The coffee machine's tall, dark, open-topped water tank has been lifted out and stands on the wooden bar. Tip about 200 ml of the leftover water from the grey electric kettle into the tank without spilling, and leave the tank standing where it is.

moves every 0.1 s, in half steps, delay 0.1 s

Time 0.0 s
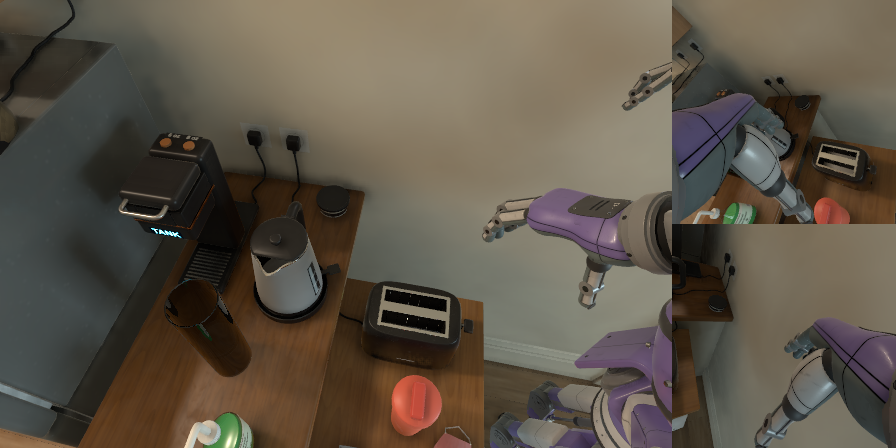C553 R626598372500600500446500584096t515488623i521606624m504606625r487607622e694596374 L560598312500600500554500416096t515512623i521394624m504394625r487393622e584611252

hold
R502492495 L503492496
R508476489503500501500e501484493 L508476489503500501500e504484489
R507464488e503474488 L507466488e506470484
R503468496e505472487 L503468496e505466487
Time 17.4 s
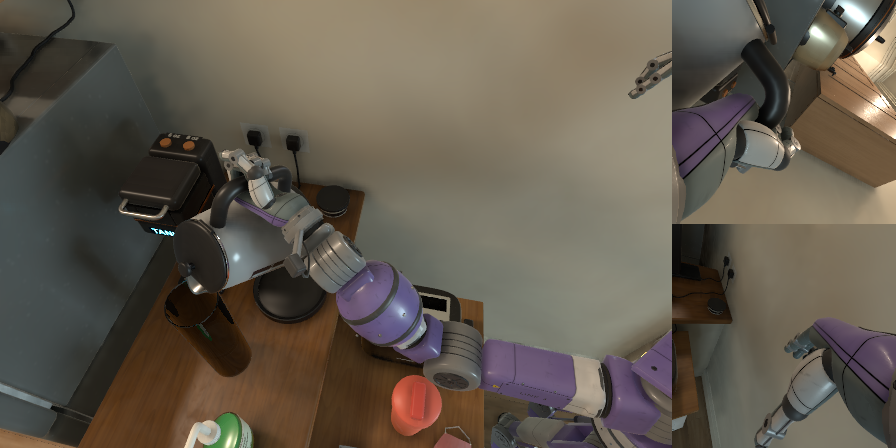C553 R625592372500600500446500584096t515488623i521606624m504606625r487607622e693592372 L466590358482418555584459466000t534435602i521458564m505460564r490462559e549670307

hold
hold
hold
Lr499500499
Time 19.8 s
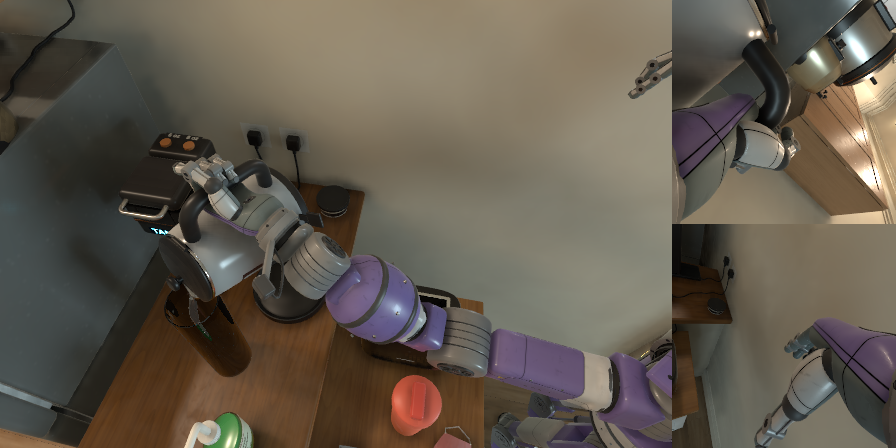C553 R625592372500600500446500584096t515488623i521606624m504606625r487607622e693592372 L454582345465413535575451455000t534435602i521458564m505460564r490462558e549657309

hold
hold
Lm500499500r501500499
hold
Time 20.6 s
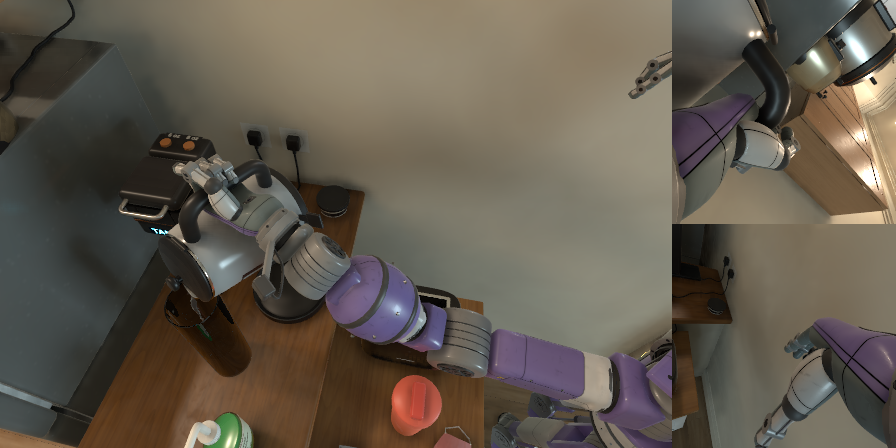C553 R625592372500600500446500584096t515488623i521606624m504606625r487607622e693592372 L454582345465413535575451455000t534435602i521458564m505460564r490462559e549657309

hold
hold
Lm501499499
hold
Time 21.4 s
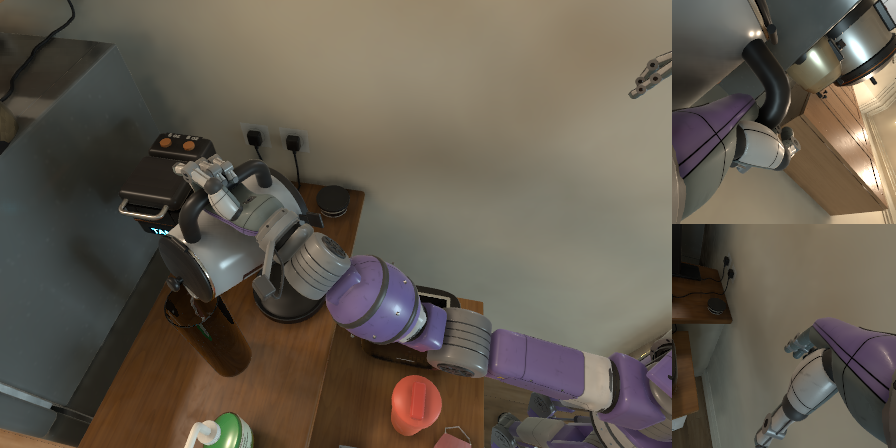C553 R625592372500600500446500584096t515488623i521606624m504606625r487607622e693592372 L454582345465413535575451455000t534435602i521458564m506460564r490462559e549657309

Lr499500499
hold
hold
Lm500499500
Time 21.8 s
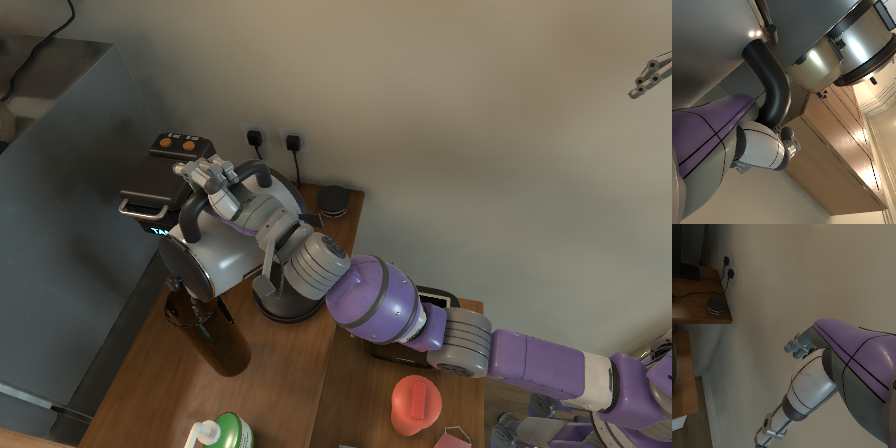C553 R625592372500600500446500584096t515488623i521606624m504606625r487607622e693592372 L454582345465413535575451455000t534435602i521458564m505460564r489463558e549657309

hold
Li501497497
hold
L498490496503500496500r501499500
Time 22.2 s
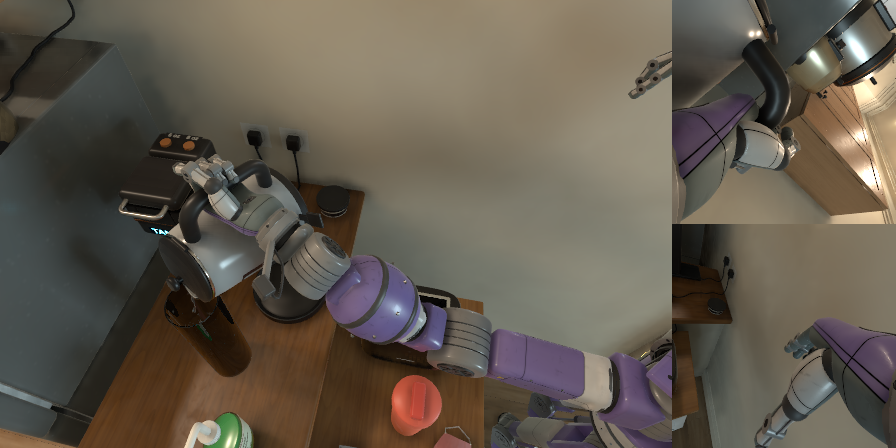C553 R625592372500600500446500584096t515488623i521606624m504606625r487607622e693592372 L454582345465413535575451455000t534435602i521458564m505460564r489463558e549657309

L496488493505500496500
hold
hold
L502492499503500496500i500497496
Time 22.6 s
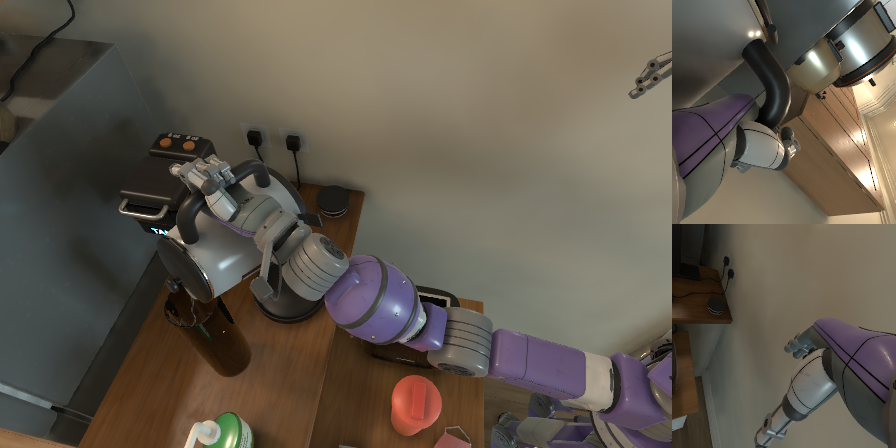C553 R625592372500600500446500584096t515488623i521606624m504606625r487607622e693592372 L453582344464413534575451455000t534435602i521458564m505460564r490462559e549656309

Lm501499499r500499499
hold
hold
Lr500500499
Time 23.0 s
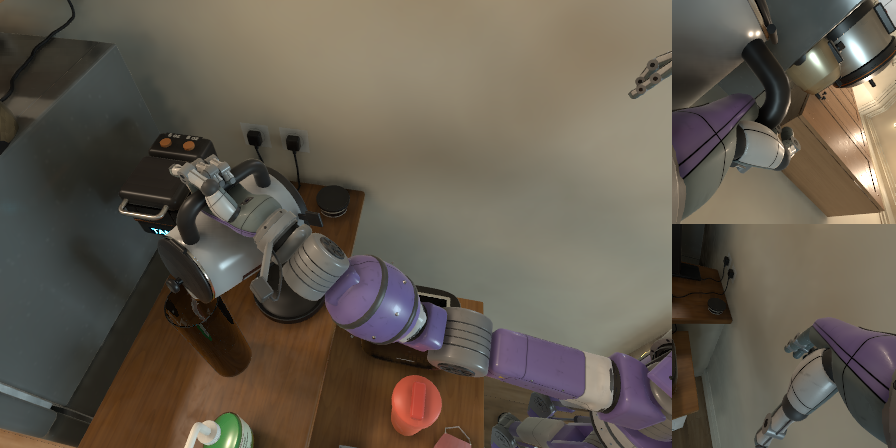C553 R625592372500600500446500584096t515488623i521606624m504606625r487607622e693592372 L453582344464413534574451454000t534435602i520458564m506460564r490462559e549656309

Li501497496
Lm500499499
Lr499500499
Lm499499499
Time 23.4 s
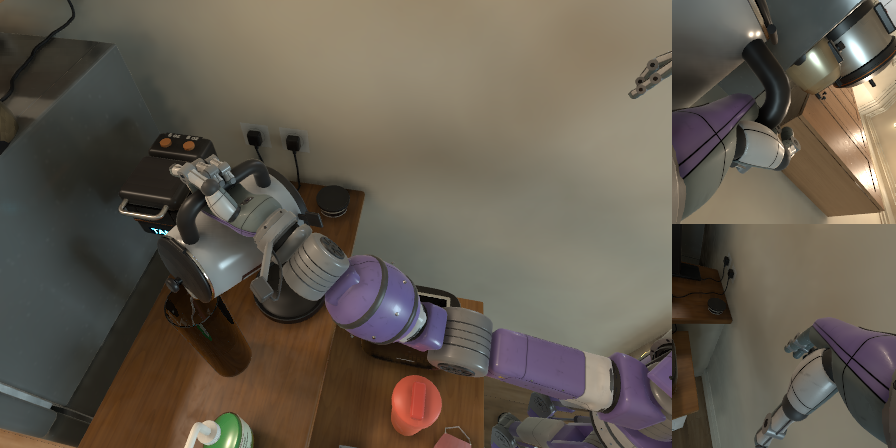C553 R625592372500600500446500584096t515488623i521606624m504606625r487607622e693592372 L453582344464413534574451454000t534435602i521458564m506460564r490462558e549656309

hold
hold
hold
L496488493505500496500
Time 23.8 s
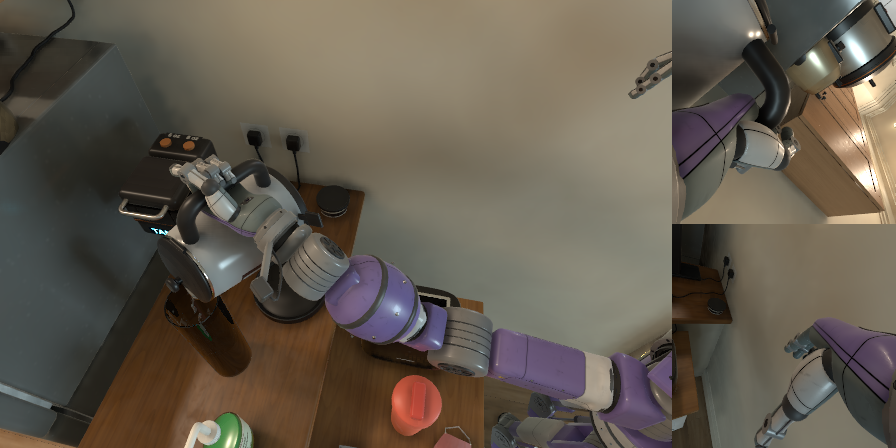C553 R625592372500600500446500584096t515488623i521606624m504606625r487607622e693592372 L453582344464413534574451454000t534435602i521458564m505460564r490463558e549656309

L491486487508500494500r501499499
L489484481511500490500
L489488483511500490500
L489486483511500490500
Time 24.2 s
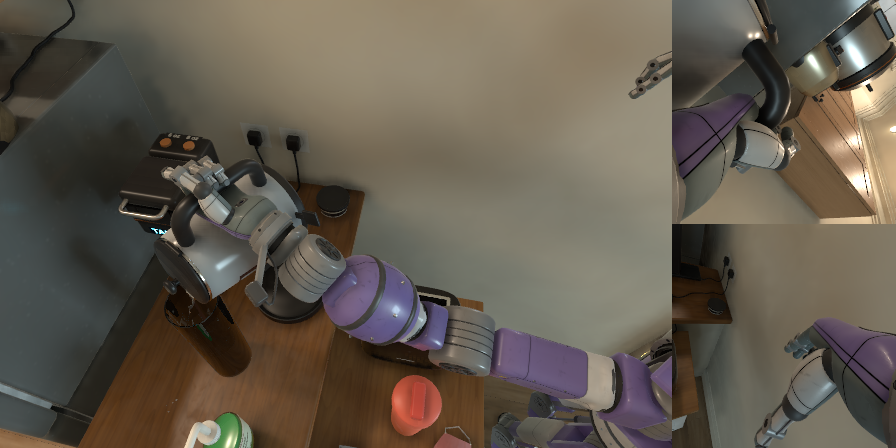C553 R625592372500600500446500584096t515488623i521606624m504606625r487607622e693592372 L451581341460413529573451452000t534435602i521458564m505460564r490462558e549653308

L490488485509500491500
L495488489
hold
Lm501500499r499500500
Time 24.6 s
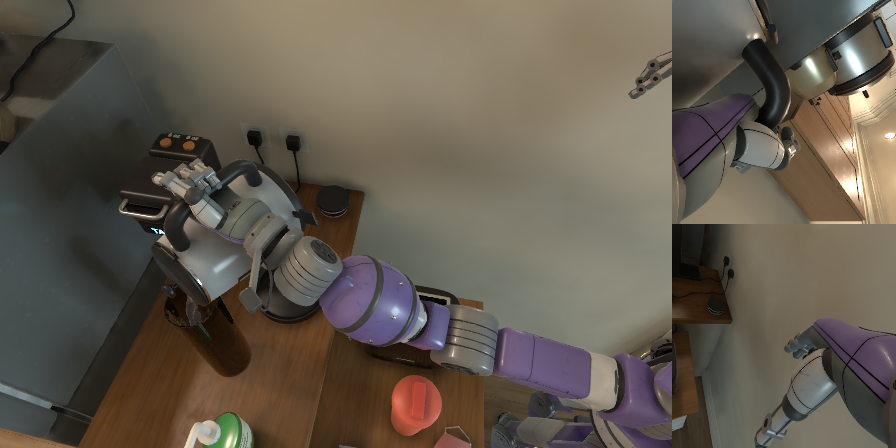C553 R625592372500600500446500584096t515488623i521606624m504606625r487607622e693592372 L449580338458413527571450450000t534435602i521458564m505460564r490462558e549651307

hold
hold
Lm500499500
hold
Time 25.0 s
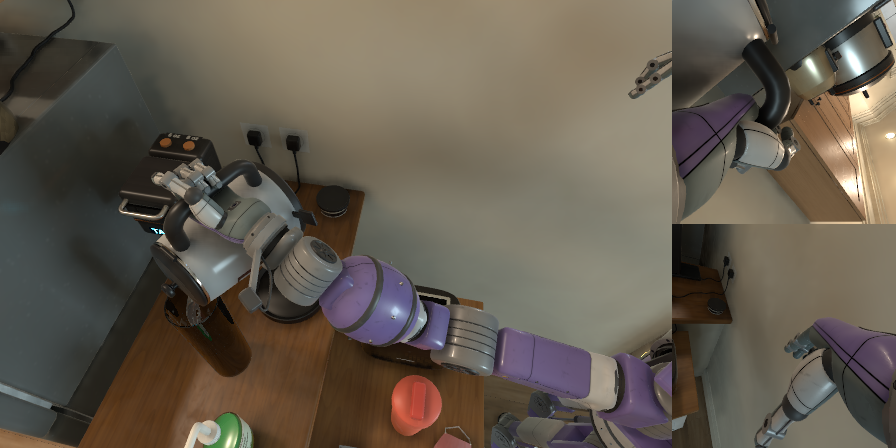C553 R625592372500600500446500584096t515488623i521606624m504606625r487607622e693592372 L449580339458413527571450451000t534435602i521458564m506460564r490463559e549651307

hold
hold
Lr501499499
hold
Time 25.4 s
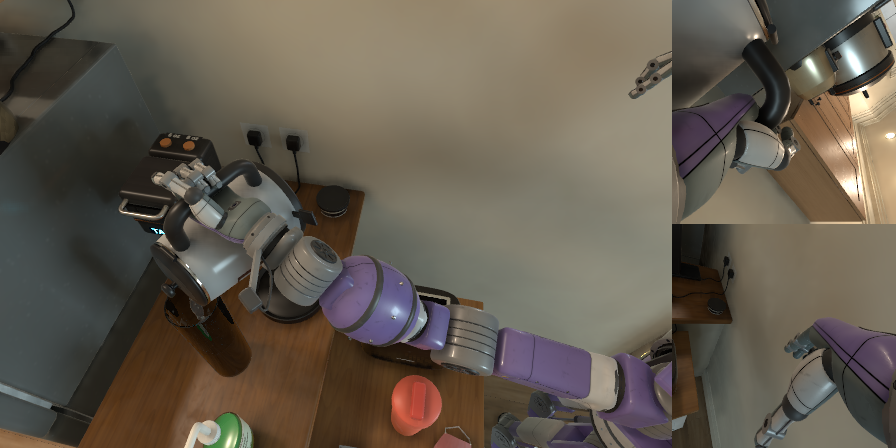C553 R625592372500600500446500584096t515488623i521606624m504606625r487607622e693592372 L449580339458413527571450451000t534435602i521458564m506460564r490462559e549651307

hold
Lm499499499
hold
L510496511498500501500
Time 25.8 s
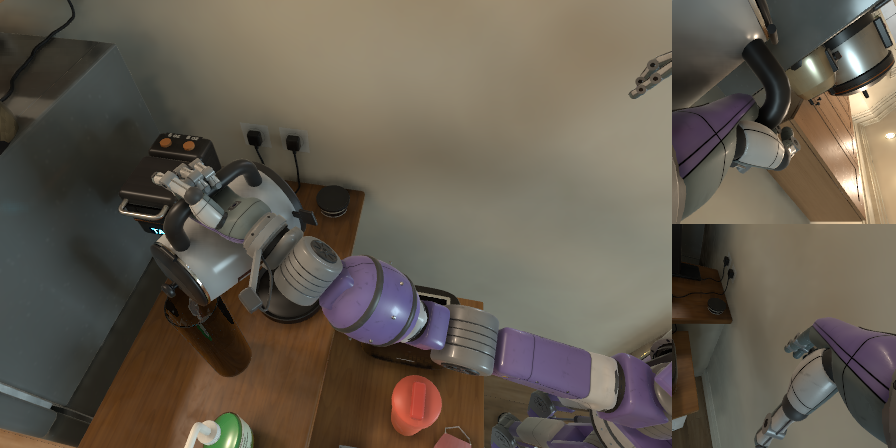C553 R625592372500600500446500584096t515488623i521606624m504606625r487607622e693592372 L449580339458413527571450451000t534435602i521458564m505460564r491462559e549651307

L521502525492500506500
L527508536487500509500r499500499
L527508536485500510500e499528503
L527508533485500510500m501499500e497526499
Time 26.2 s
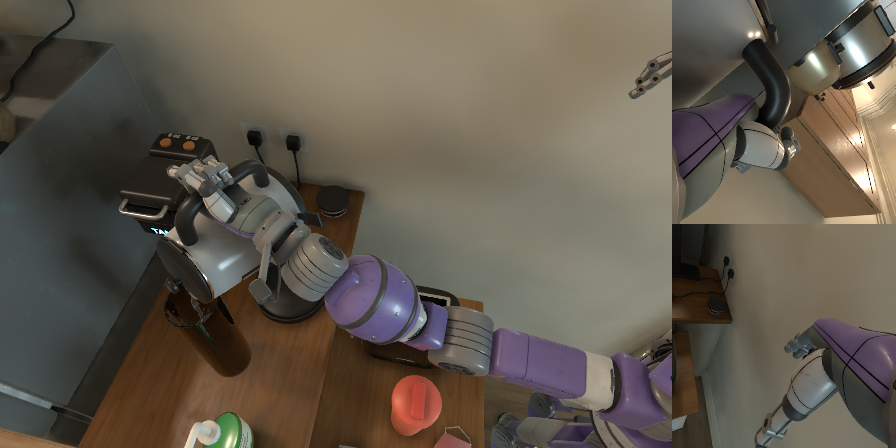C553 R625592372500600500446500584096t515488623i521606624m504606625r487607622e693592372 L453582344464413534574451455000t534435602i521458564m505460564r490462558e549655309

L527510532486500511500
L527512532486500511500
L527514532485500510500m500499499r500499500
L524512531485500510500
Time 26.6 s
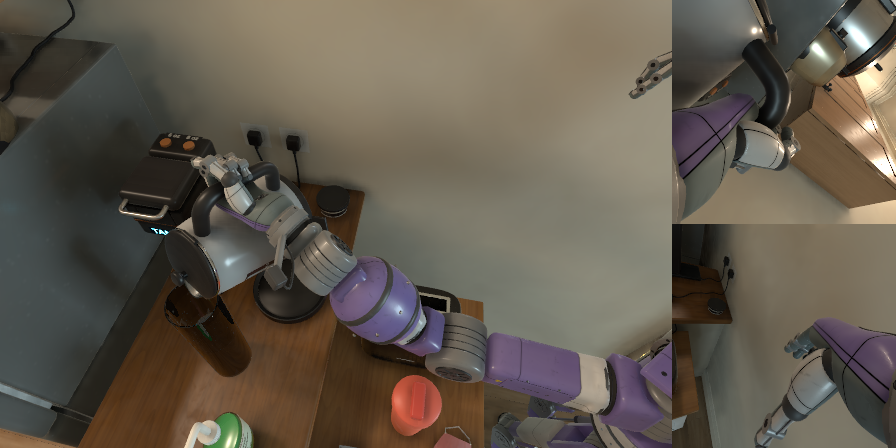C553 R625592372500600500446500584096t515488623i521606624m504606625r487607622e693592372 L459586352472415545579453461000t534435602i521458564m506460564r490463558e549664309

L524508531486500511500
L526502530484500512500
L526498530484500512500
L525502528483500511500
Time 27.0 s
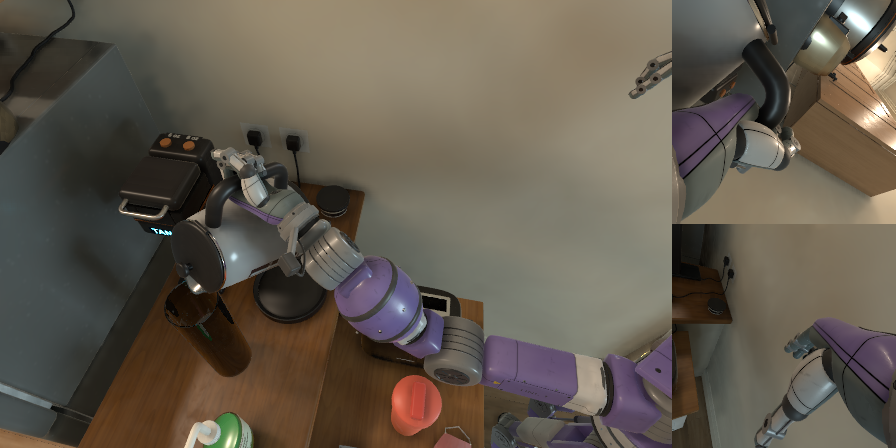C553 R625592372500600500446500584096t515488623i521606624m504606625r487607622e693592372 L464589359479419554583456466000t534435602i521458564m506460564r490462559e549667309

L523506529483500511500
L516502519488500508500r501499499
hold
hold
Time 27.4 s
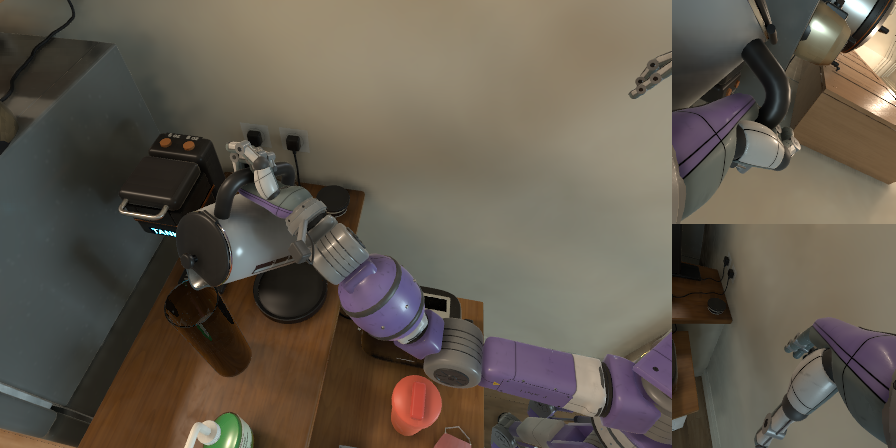C553 R625592372500600500446500584096t515488623i521606624m504606625r487607622e693592372 L467591363483422560586458469000t534435602i521458564m506460564r491462559e549669308

hold
hold
Lm499499499r499499499
hold
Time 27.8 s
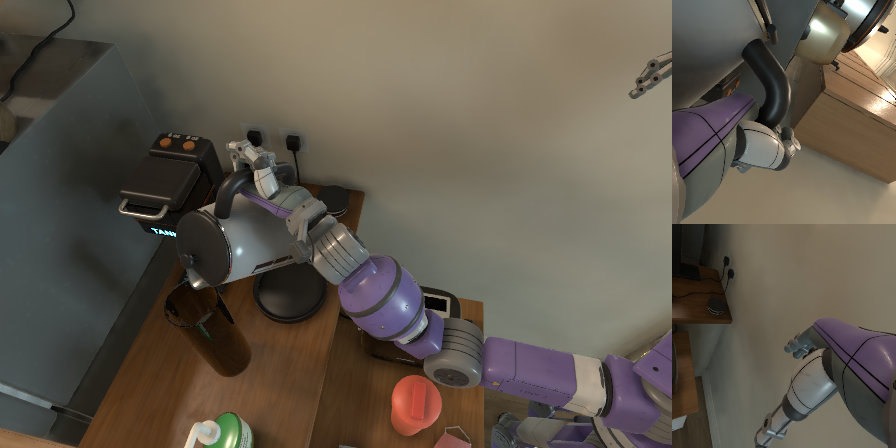C553 R625592372500600500446500584096t515488623i521606624m504606625r487607622e693592372 L467591363483422560585458469000t534435602i521458564m505460564r491462559e549669308

hold
hold
Li500496496
Lm501499499r500500499
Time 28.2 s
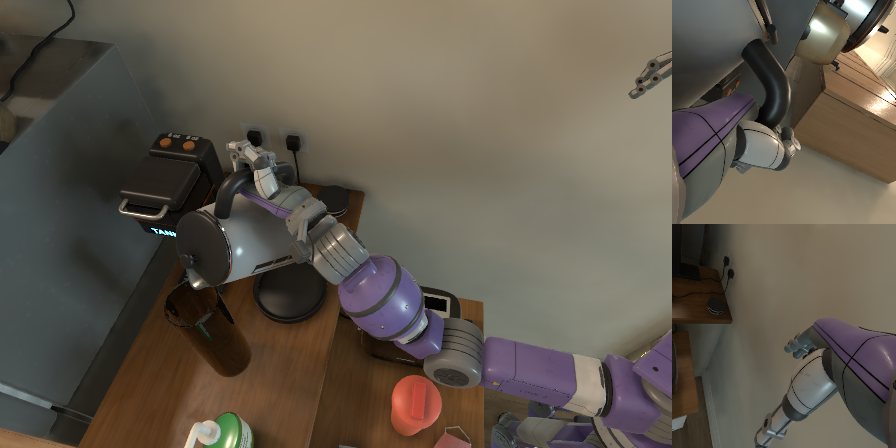C553 R625592372500600500446500584096t515488623i521606624m504606625r487607622e693592372 L467591363483422560585458469000t534435602i520458564m505460564r490462559e549669308

hold
L503494501496500502500
L507498505491500504500m500499500
L513504514486500507500i501497496
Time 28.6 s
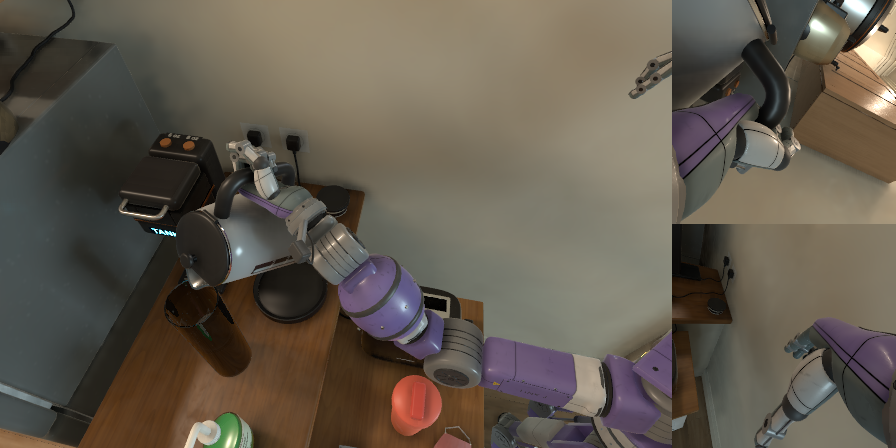C553 R625592372500600500446500584096t515488623i521606624m504606625r487607622e693592372 L468591363484423561586459470000t534435602i520458564m506460564r490463558e549669308

L519512522478500511500
L525516528473500513500
L529520532469500518500r500499499
L530520534467500518500
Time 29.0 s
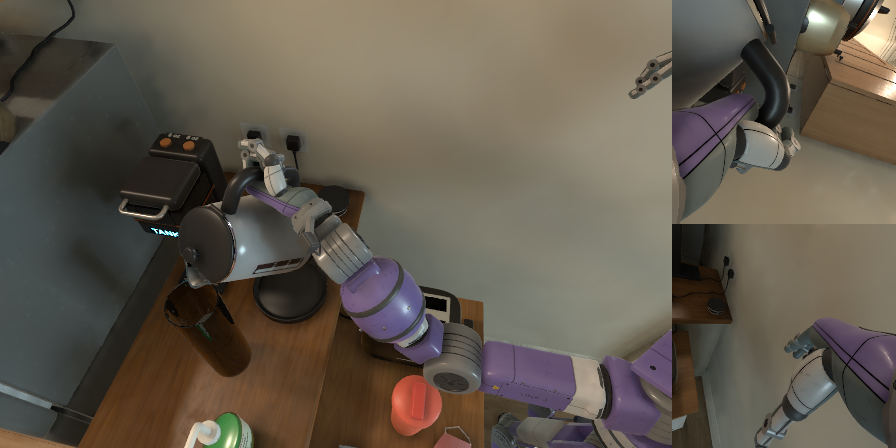C553 R625592372500600500446500584096t515488623i521606624m504606625r487607622e693592372 L472596369490432573590462477000t534435602i521458564m506460564r490463559e549671306

L530526539465500519500m500499499e496500482
L531534545465498519500r500499499e497504484
L525538550465498519500
L516534557464498522500
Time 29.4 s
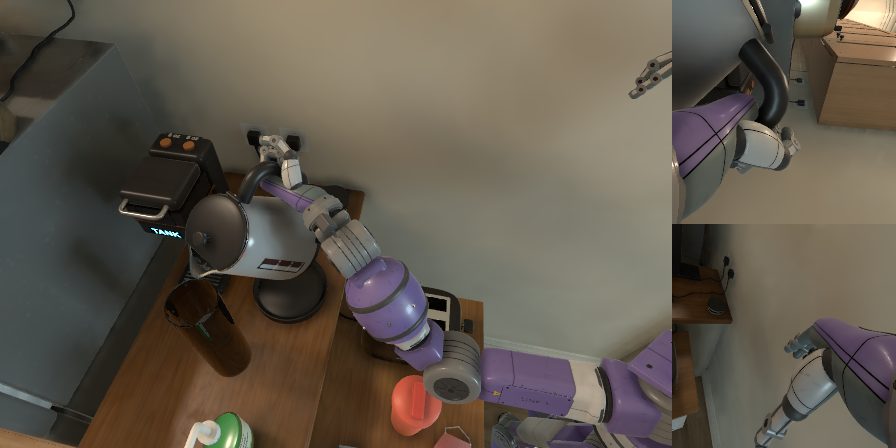C553 R625592372500600500446500584096t515488623i521606624m504606625r487607622e693592372 L478605379497449586594469485000t534435602i521458564m506460564r490463559e548674304

L506528557466494521500r500498499
L499528556465490519500i501496496
L491528545469482515500r500498498
L486528536474472510500
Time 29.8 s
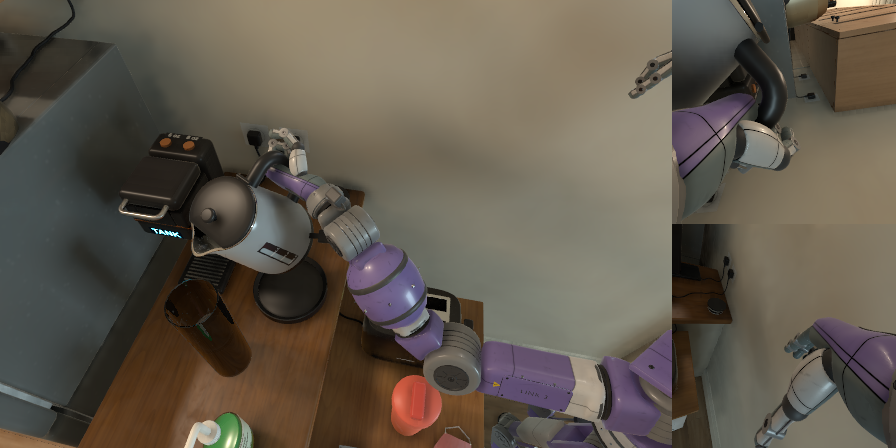C553 R625592372500600500446500584096t515488623i521606624m504606625r487607622e693592372 L477612390495466594598478497000t534435602i521458564m506460565r490463560e549672309

L483530528478468509500m499498498
L483532528478466509500r499498497
L483532528478466509500i500496496m499498497
L483532528478466506500r499497496
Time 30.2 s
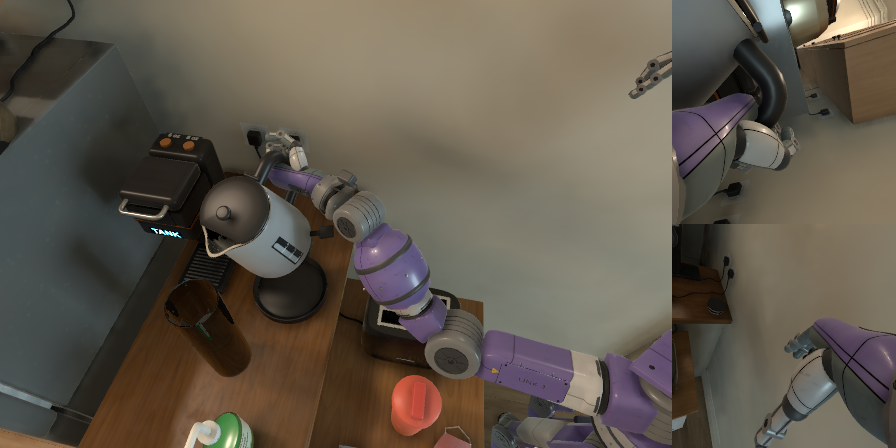C553 R625592372500600500446500584096t515488623i521606624m504606625r487607622e693592372 L472620396475475593596484522000t534435602i521458564m505460565r490463560e552674317

L485542532475470508500m500498497
L488558535470476508500
L491574536468484507500
L495586536465490506500e508508512
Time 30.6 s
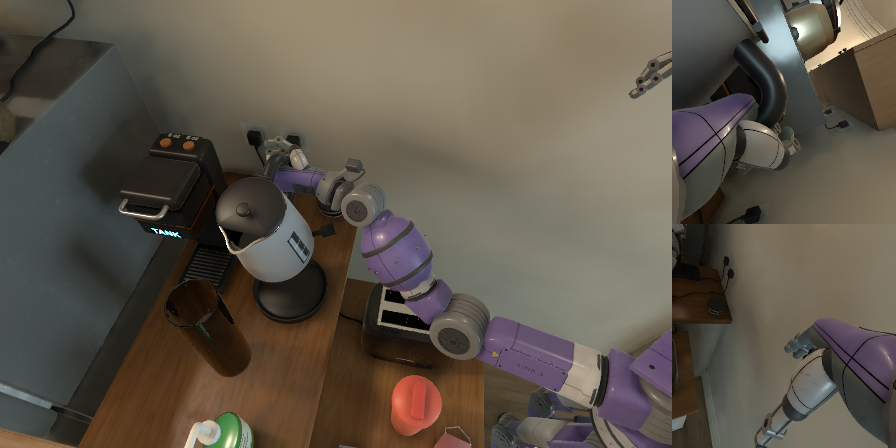C553 R625592372500600500446500584096t515488623i521606624m504606625r487607622e693592372 L468633403460486591592491539000t534435602i521458564m505460564r490463559e556676324

L496594533465494506500i500496496e506514504
L497594526467496505500m500497497r500496496e505518502
L499596521470498503500e508522503
L502590517473498504500e508522503
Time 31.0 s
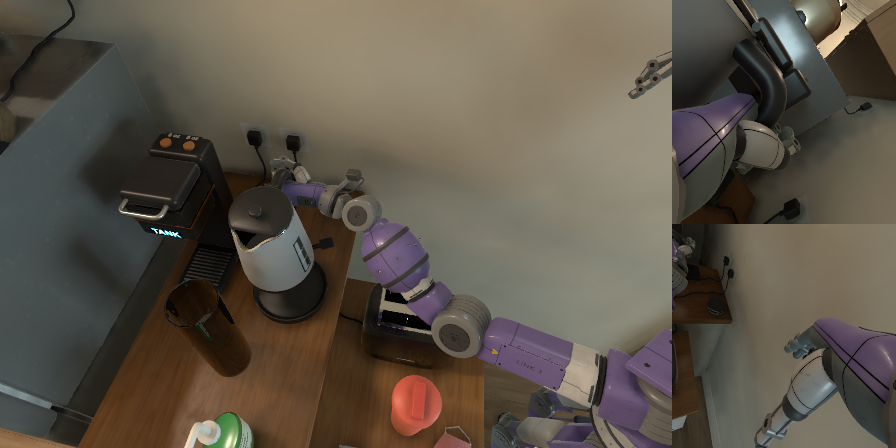C553 R625592372500600500446500584096t515488623i521606624m504606625r487607622e693592372 L467654409458499591591501542000t534435602i521458564m506460564r490463559e558682325

L507580510477498502500e507526496
L517572503479498502500e505534488
L519552497483498502500
L516536497483498502500
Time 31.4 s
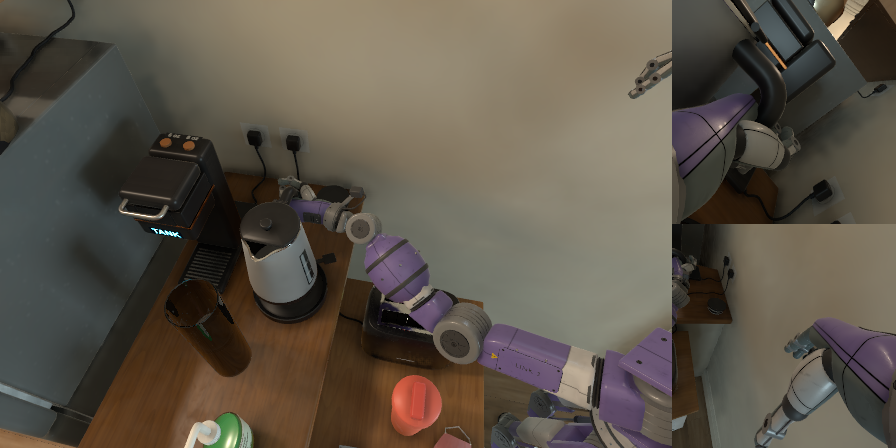C553 R625592372500600500446500584096t515488623i521606624m504606625r487607622e693592372 L469670410457504590590505543000t534435602i521458564m506460564r490463559e561690324

L513522498m499496497
Lr499496496
Lr499495496
hold
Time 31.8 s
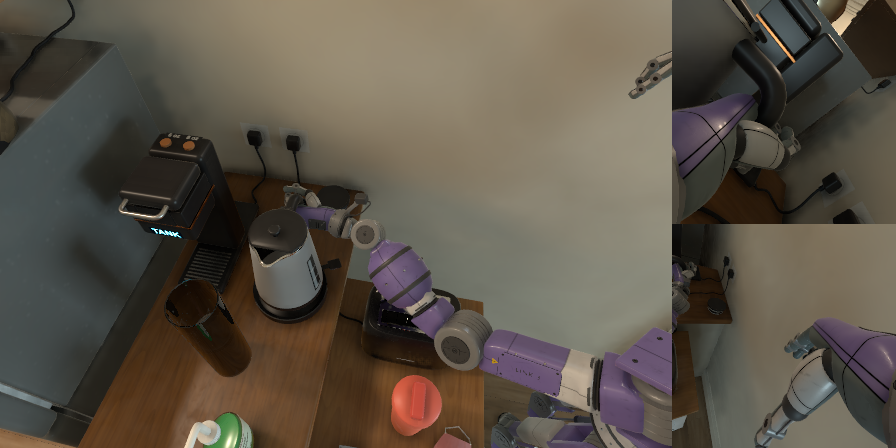C553 R625592372500600500446500584096t515488623i521606624m504606625r487607622e693592372 L471673409456506590590506544000t534435602i521458564m505460565r490463559e561692323

Lm500496496
hold
hold
hold
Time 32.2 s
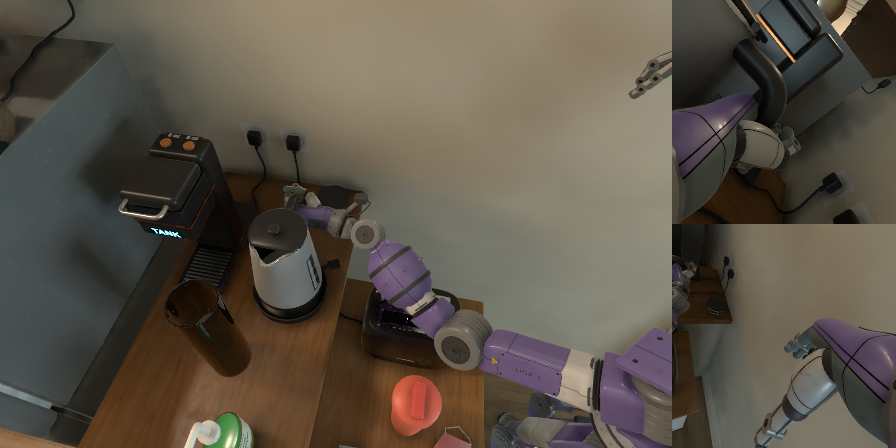C553 R625592372500600500446500584096t515488623i521606624m504606625r487607622e693592372 L471673409456506590590506543000t534435602i521458563m505460564r490462559e561692323

hold
Lr500496495
hold
hold
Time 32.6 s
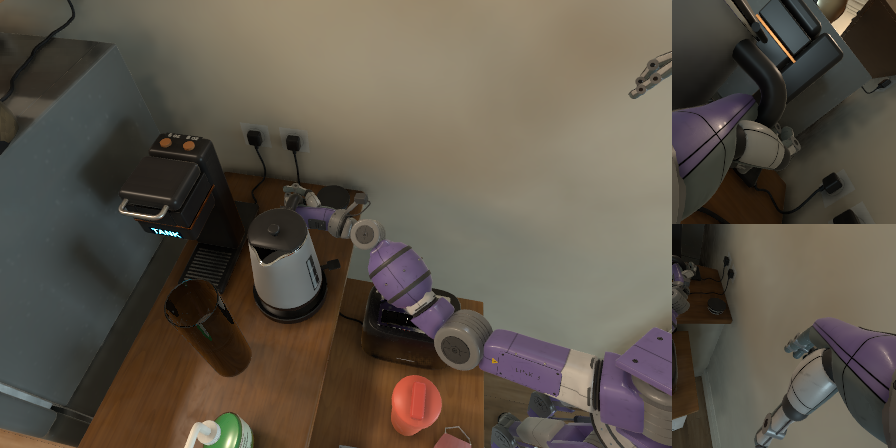C553 R625592372500600500446500584096t515488623i521606624m504606625r487607622e693592372 L471673409456506590590506543000t534435602i521458563m506460564r490463559e561692323

Lr499495496
L501500502489500501500
L498510501491498500500
L496522502494498501500
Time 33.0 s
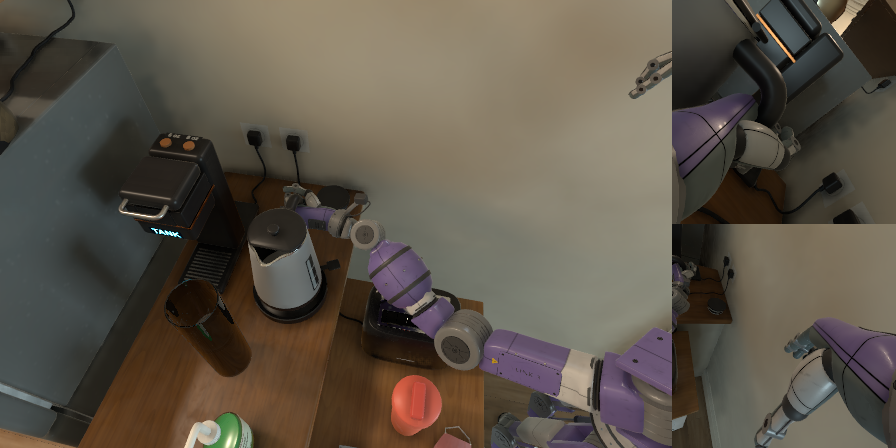C553 R625592372500600500446500584096t515488623i521606624m504606625r487607622e693592372 L471674409456505590590506544000t534435602i521458563m506460564r490462559e561692323

L496524502
L501522502493500499500
L503508501499500498500
L504500498504500498500m499495496
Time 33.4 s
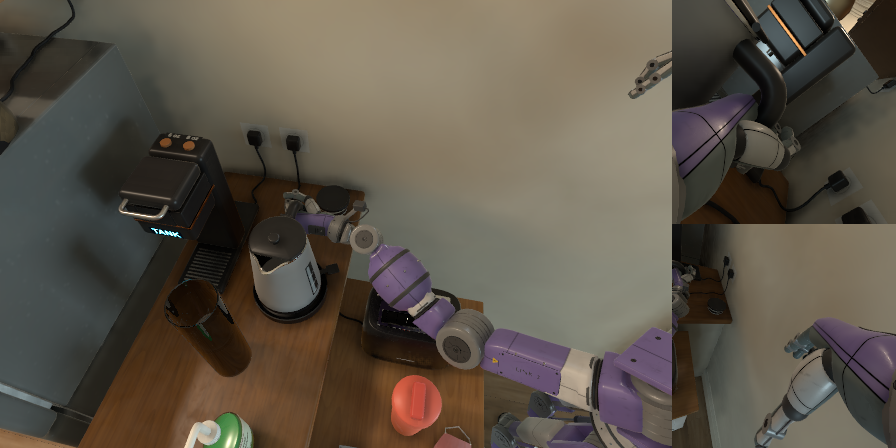C553 R625592372500600500446500584096t515488623i521606624m504606625r487607622e693592372 L470679409456501590590503544000t534435602i520458563m505460564r490462558e563695324

L503496496505498497500
L501500497505498496500
L499500498501500497500m500496497
hold
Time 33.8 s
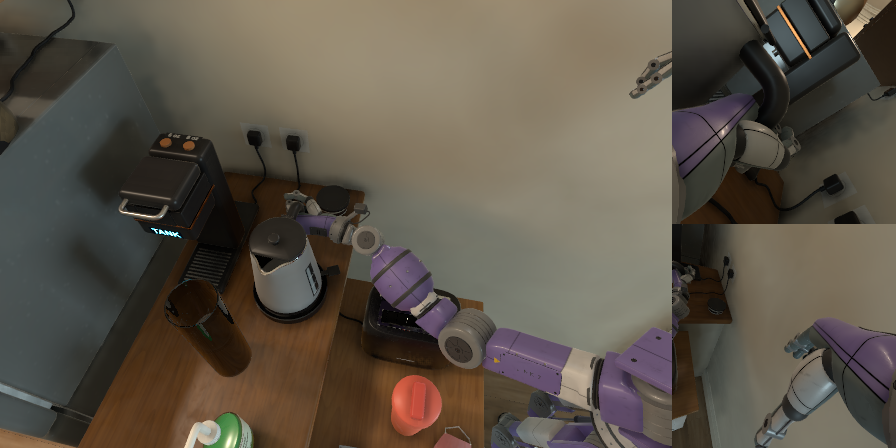C553 R626592372500600500446500584096t515488623i521606624m504606625r487607622e693592372 L471678409455497589590499545000t534435602i520458563m505460563r490461557e564695325

Li501495497r500497497
Lm501496498
Li500501502m501500501r500501501
Lt499508508i500506517m500500506r500501502
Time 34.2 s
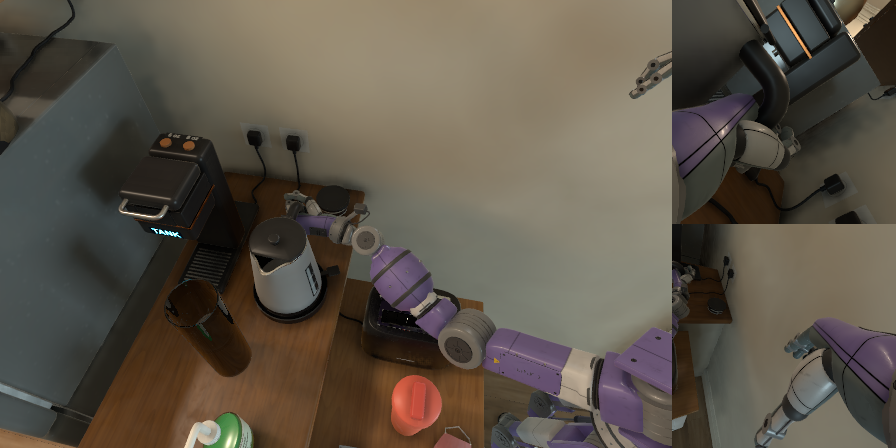C553 R626592372500600500446500584096t515488623i521606624m504606625r487607622e693592372 L470679409455498589589500545000t534435602i520459564m506460564r490462558e564695325

Lt497527519i500496544m500496531r500504516
Lt492553523i502462559m499473553r499484551
Lt483562513i503439545m499441552r497451561
Lt486547503i500444517r498436543
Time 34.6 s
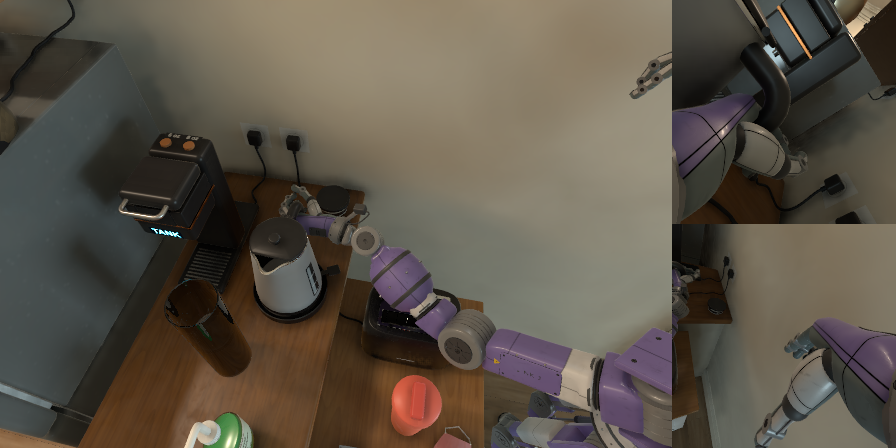C553 R626592372500600500446500584096t515488623i521606624m504606625r487607622e693592372 L470678409456498590590499544038t527485627i522428626m504436618r489450610e564695324

L501500502t488527496i499467498m500466507r499451513
Lt494511497m500482500
Li500494498r500486498
hold
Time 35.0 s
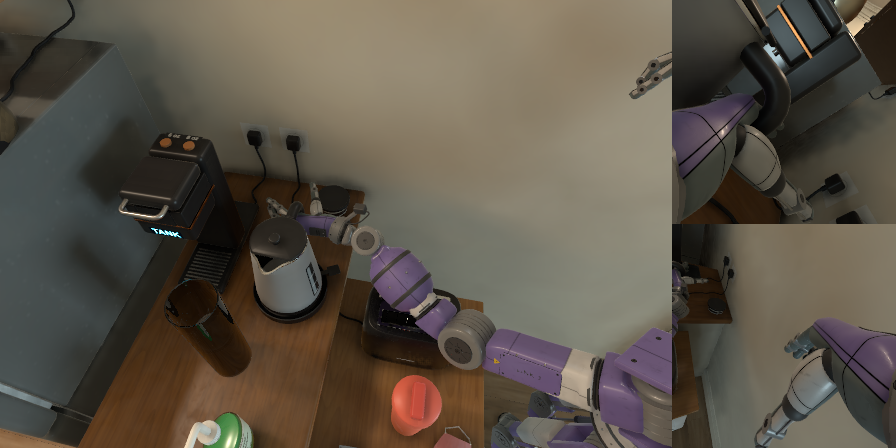C553 R626592372500600500446500584096t515488623i521606624m504606625r487607622e693592372 L470679409456498590590499544096t515511623i521395625m504396626r488399623e564695324

hold
L502498499500494500500
L505498497502490499500
L507498496502484499500
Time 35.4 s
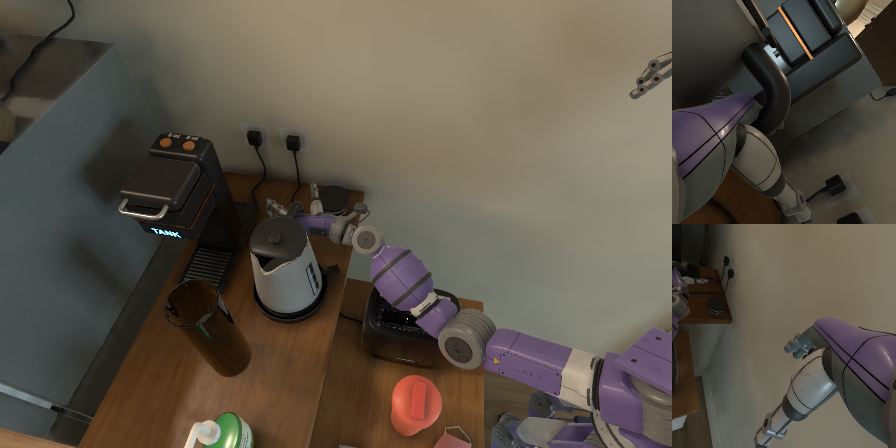C553 R626592372500600500446500584096t515488623i521606624m504606625r487607622e693592372 L471679408453498588588499547096t515512623i521395624m504394626r487393622e565696325

L508500494504480498500
L509500491504478498500
L509500491504474498500
L511498490504470498500
